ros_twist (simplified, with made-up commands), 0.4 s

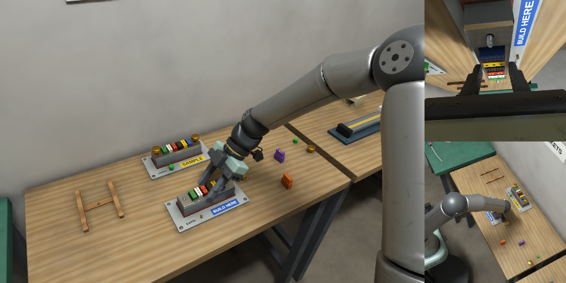R 515 55 59, 0 62 -79, -100 1 0, 43. Camera 83 303 632, 66 -40 -64, -49 -87 3

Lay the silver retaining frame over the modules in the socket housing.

twist: {linear: {x: 0.000, y: 0.000, z: 0.000}, angular: {x: 0.00, y: 0.00, z: 0.00}}
gripper: {position: 0.053}
